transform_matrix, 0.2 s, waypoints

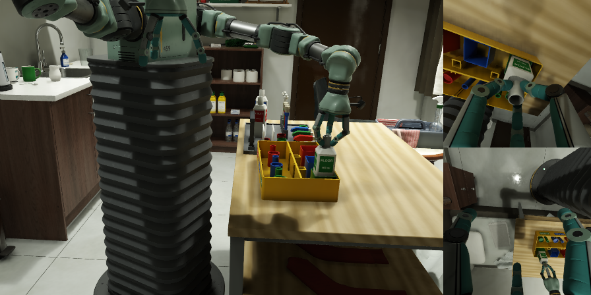R 339 -345 437, 0 0 -100, 0 100 0, 142, tips 0 -82 147, 71 41 147, -71 41 147. L 625 65 174, -7 -4 -100, 97 -22 -6, 18, tips 0 14 145, 13 -9 145, -18 -10 147. Base. Camera 907 -1081 525, -47 82 -31, 87 50 1
right matrix: -1.000 0.000 -0.002 0.339 0.000 1.000 0.001 -0.345 0.002 0.001 -1.000 0.437; gripper: 0.142; thumb: 0.000 -0.082 0.147; index: 0.071 0.041 0.147; middle: -0.071 0.041 0.147
left matrix: 0.213 0.974 -0.072 0.625 0.976 -0.216 -0.040 0.065 -0.054 -0.062 -0.997 0.174; gripper: 0.018; thumb: 0.000 0.014 0.145; index: 0.013 -0.009 0.145; middle: -0.018 -0.010 0.147
base: 0.000 0.000 0.000

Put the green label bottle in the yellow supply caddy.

right matrix: -1.000 0.000 0.000 0.339 0.000 1.000 0.000 -0.345 0.000 0.000 -1.000 0.438
left matrix: 0.216 0.974 -0.073 0.624 0.975 -0.219 -0.039 0.065 -0.054 -0.062 -0.997 0.159; thumb: -0.002 -0.008 0.131; index: -0.020 0.008 0.119; middle: 0.022 0.009 0.113
